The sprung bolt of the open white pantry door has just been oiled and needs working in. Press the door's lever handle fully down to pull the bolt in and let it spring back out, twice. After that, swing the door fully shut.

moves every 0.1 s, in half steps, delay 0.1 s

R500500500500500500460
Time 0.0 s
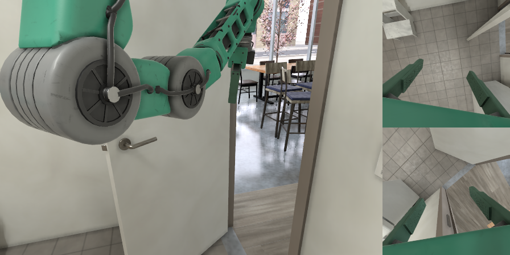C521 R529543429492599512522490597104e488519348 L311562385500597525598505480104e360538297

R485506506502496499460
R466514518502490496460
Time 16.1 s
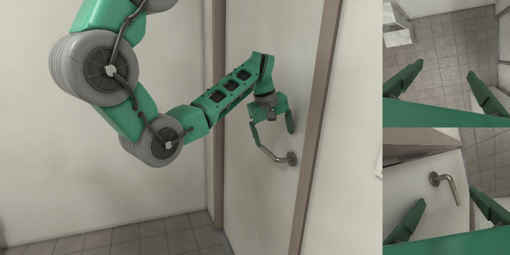C521 R566581428531594516406533492103e478545358 L315561417500597525598505481104e364537329

R528498512
R524498509502498499500
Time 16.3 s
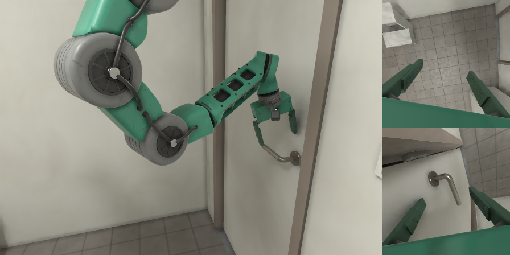C521 R569581430530594517406532492103e480545360 L315562417500597525598505481104e364537329

R516498504
hold
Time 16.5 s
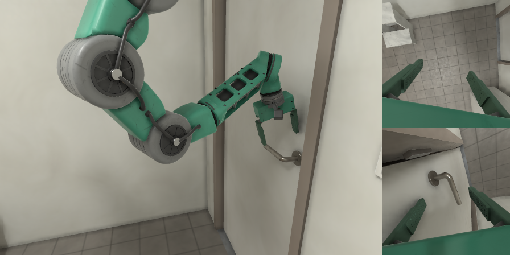C521 R570581430530594517406532491101e481545360 L315561416500597525598505481104e364537329

R512498505
hold
hold
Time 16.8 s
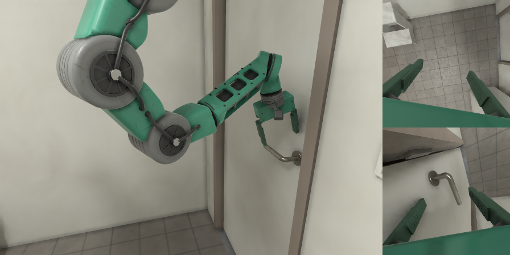C521 R570581430531594517406532491100e481545360 L315561417500597525598505481104e364537329

R480496502503498501500
R448494503505496504500
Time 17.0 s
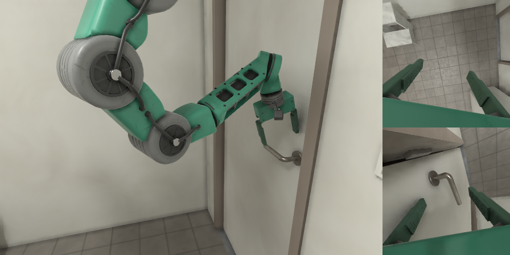C521 R569580430530594518406532491104e480545360 L315562417500597525598505481104e364537329

R412490508507496508500
R394488516508496509500
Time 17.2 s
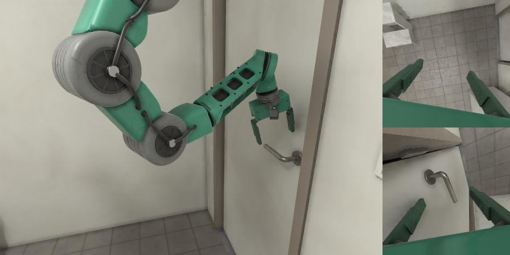C521 R561579430528594520405530491104e476544356 L316562417500597525598505481104e364537329

R394478530508496509500
R402472539508494509500
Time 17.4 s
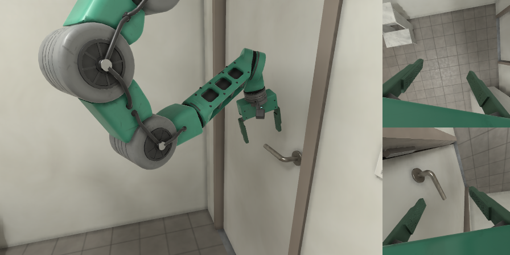C521 R550577433525594523404528490104e472543352 L315562417500597525598505481104e364537329

R420474538508496509500
R442480532
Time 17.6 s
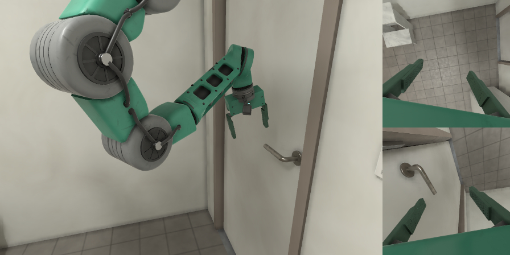C521 R542575437522594526404526490104e471542350 L315562417500597525598505481104e364537329

R467488519503498505500
hold
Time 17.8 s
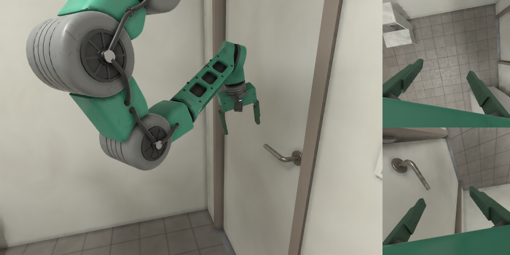C521 R538573439521594527404524489104e471542349 L315562417500597525598505481104e364537329

hold
hold
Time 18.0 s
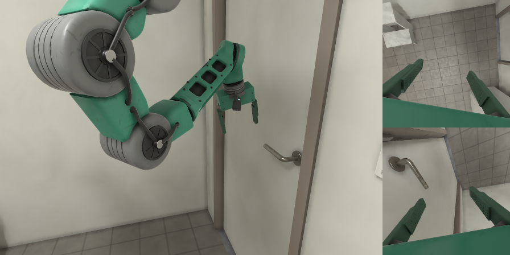C521 R538573439520594527403524489104e471542349 L315562417500597525598505481104e364537329

hold
hold
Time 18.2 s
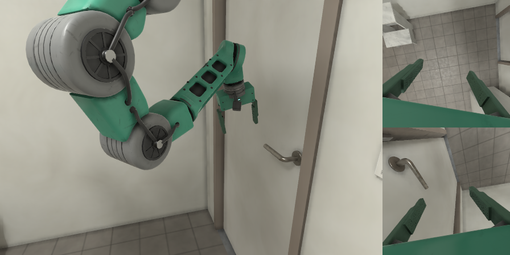C521 R538573439520594527403524489104e471542349 L315562417500597525598505481104e364537329

hold
hold
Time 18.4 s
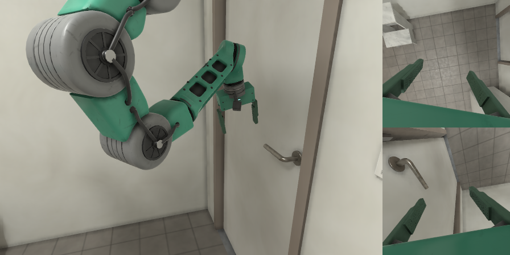C521 R538573439520594527403524489104e471542349 L315562417500597525598505481104e364537329

hold
hold
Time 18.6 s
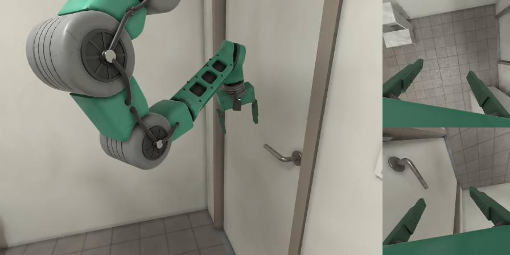C521 R538573439520594527403524489104e471542349 L315562417500597525598505481104e364537329

done
